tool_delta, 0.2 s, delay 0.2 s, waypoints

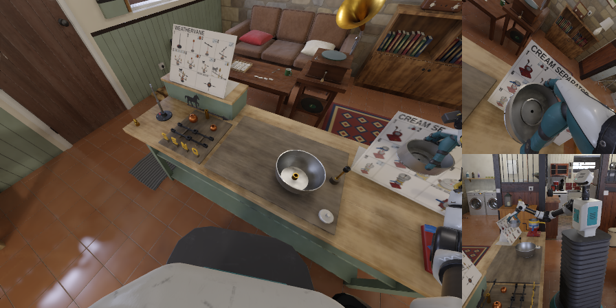R 674 445 324, -4 100 -6, 59 7 81, 96, tips 16 -24 117, 21 115 118, 3 114 121, -12 111 119, -28 109 99. Base. Camera 677, -1 80 60, 100 1 0

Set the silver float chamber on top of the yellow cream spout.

R442497490500501518500t496514505i499487504m501489502r501495502l500499500 B500500500
